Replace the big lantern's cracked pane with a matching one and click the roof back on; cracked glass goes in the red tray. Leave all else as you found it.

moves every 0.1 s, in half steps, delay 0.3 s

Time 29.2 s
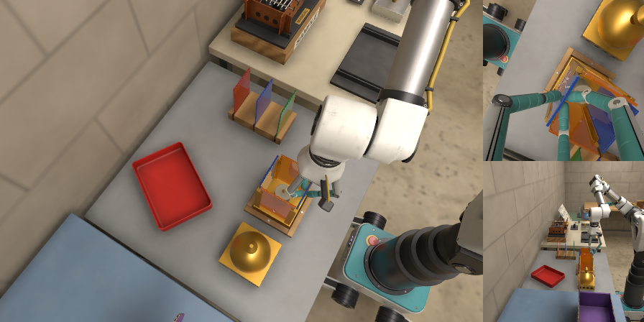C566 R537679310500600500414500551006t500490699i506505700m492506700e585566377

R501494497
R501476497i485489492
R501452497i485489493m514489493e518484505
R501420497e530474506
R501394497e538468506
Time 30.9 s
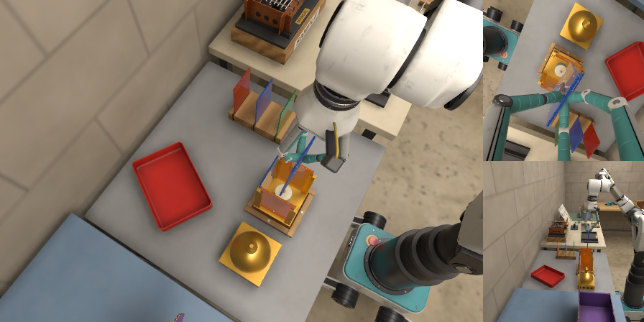C566 R525636313494600505417492555000t500492699i504504699m495504699e595555373

R392556521518514520500e445528452
R396562520516514518500e445534452
R402566518516512518500e445538452
R405568519515512516500e443544453
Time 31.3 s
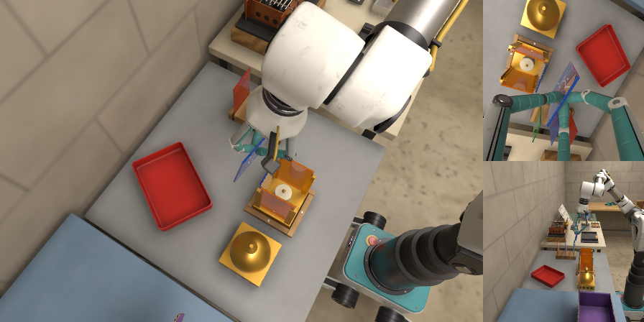C566 R505639318484598514424479561000t500492699i504504699m495504699e588557364

R407568518515512516500e444548451
R407568518515512516500e441554450
R407568518515512516500e442562452
R407568518515512516500t500513495i485490492m516490492e434584469
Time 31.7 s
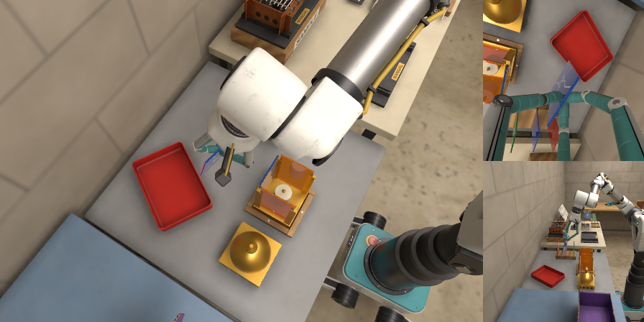C566 R488649322478595524431467564000t500492699i504504699m495504699e579563356

R406570516515512516500e430606481
R407570518515512516500e427624488
R408568517515512516500e431632483
R414564515515510516500e440630477
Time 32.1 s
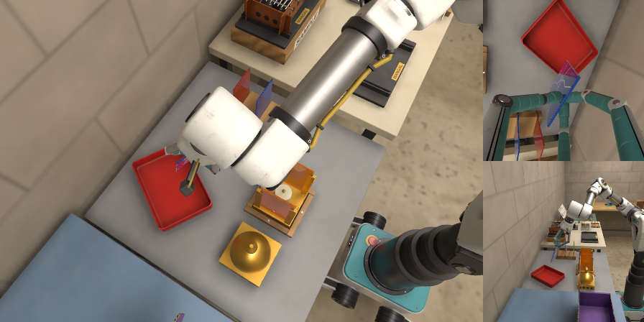C566 R473660326473590533438457566000t500492699i504504699m496504699e570572349

R429554513513508513500e454618477
R447540511509506511500e466596481
R468524506e477566486
R484510505503502505500
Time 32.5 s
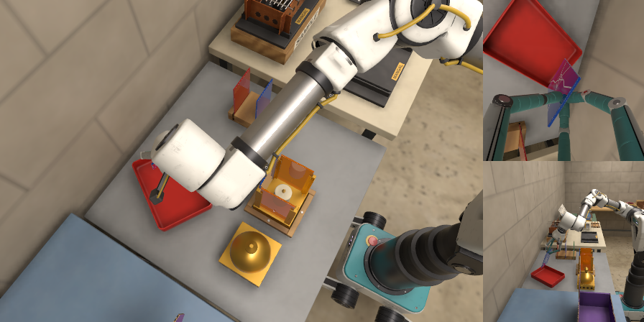C566 R458671329469585541446448566000t500492699i504504699m496504699e559591346

hold
hold
R502498499501500502500
hold
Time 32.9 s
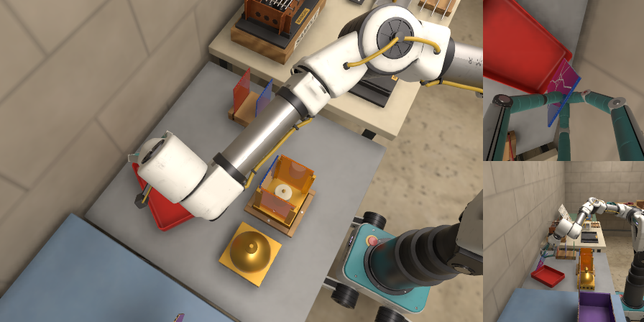C566 R451676331467583545450444566000t500492699i504504699m496504699e555603344

R503500498
R503514498
R504532499
R506550498500498500500
